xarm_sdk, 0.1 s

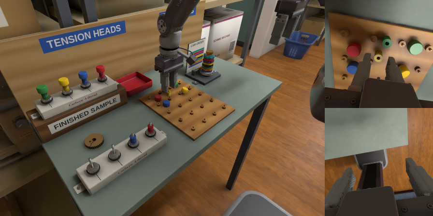R 331 -160 212, 0 0 -100, 0 -100 0, 94. L 542 185 52, -1 0 -100, -1 -100 0, 30. Base. Camera 87 637 454, 58 -53 -62, -67 -74 1
right.set_servo_cartesian([331.3, -159.8, 211.5, 180.0, 0.1, 0.0])
right.set_gripper_position(850)
left.set_servo_cartesian([542.3, 185.0, 52.2, 179.9, 0.3, -0.8])
left.set_gripper_position(270)
base.move(0.0, 0.0, 0.0)

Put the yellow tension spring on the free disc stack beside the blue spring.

right.set_servo_cartesian([331.5, -159.9, 211.4, 180.0, 0.0, 0.0])
left.set_servo_cartesian([543.3, 185.1, 38.2, 179.9, 0.3, -0.8])
base.move(-0.2, 0.0, 0.0)
